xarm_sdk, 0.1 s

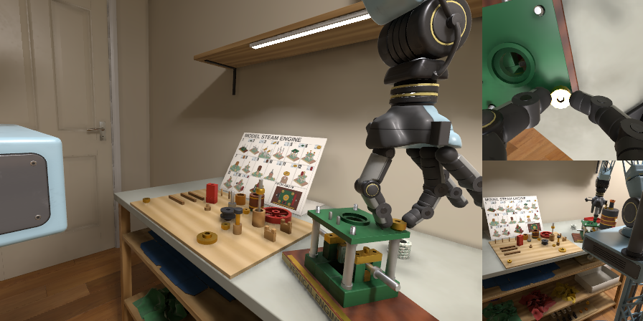R 585 -296 964, 3 -2 -100, 69 -73 4, 19, tips 0 -25 177, 30 126 155, 0 18 177, -30 126 155. Camera 132 -349 1096, 73 66 -15, 68 -74 5
arm.set_servo_cartesian([584.8, -295.8, 963.7, 177.7, -0.4, 43.4])
arm.set_gripper_position(106)
arm.move_thumb(0.0, -24.7, 176.8)
arm.move_index(30.3, 126.2, 155.5)
arm.move_middle(0.0, 17.5, 176.6)
arm.move_ring(-30.3, 125.8, 155.5)

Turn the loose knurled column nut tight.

arm.set_servo_cartesian([583.4, -295.4, 962.4, 177.7, 0.1, 19.5])
arm.set_gripper_position(24)
arm.move_thumb(0.0, -21.7, 174.1)
arm.move_index(30.3, 126.3, 155.4)
arm.move_middle(0.0, -1.8, 167.9)
arm.move_ring(-30.3, 125.3, 156.0)
